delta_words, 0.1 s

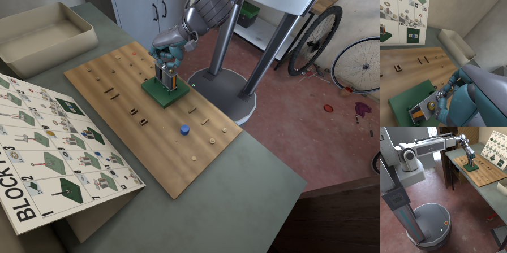R -37 395 451, 0 100 -1, -94 0 35, 0, tips 17 34 104, 18 63 105, 7 33 79, -8 29 72, -17 30 62. Base. Camera 1325, 9 86 50, 99 -11 0

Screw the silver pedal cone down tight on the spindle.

R right 0 tipaway 0 open 2t500497501i500501500m500500500r500500500l500500500 B500500500
